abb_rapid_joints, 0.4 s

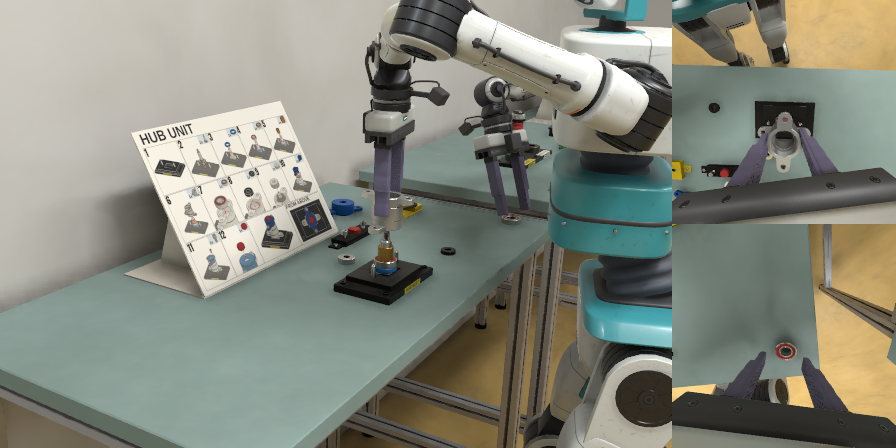R joints 101 100 -117 132 -83 85 -112, 201 -344 37, -28 23 -93, -61 -79 -1, 66. L joints 115 25 -110 107 110 -75 67, 408 78 146, 0 0 -100, 13 99 0, 54. Torso joints 383. Base. Camera 182 1353 531, 23 -92 -31, -97 -25 2
T_ROB_R: MoveAbsJ [100.6,99.7,-117.3,131.7,-82.5,85.4,-111.7], vmax, fine, tool0;
T_ROB_R: g_MoveTo 65.8;
T_ROB_L: MoveAbsJ [115.0,25.2,-110.2,106.7,109.7,-75.4,67.4], vmax, fine, tool0;
T_ROB_L: g_MoveTo 54.3;
Set_torso [382.6];
Set_base [0.0,0.0,0.0];

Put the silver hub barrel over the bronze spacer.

T_ROB_R: MoveAbsJ [100.3,99.2,-117.4,131.4,-82.8,85.6,-111.4], vmax, fine, tool0;
T_ROB_L: MoveAbsJ [115.1,25.3,-110.1,106.7,109.8,-75.5,67.3], vmax, fine, tool0;
T_ROB_L: g_MoveTo 44.3;
Set_base [-0.1,-0.1,0.0];
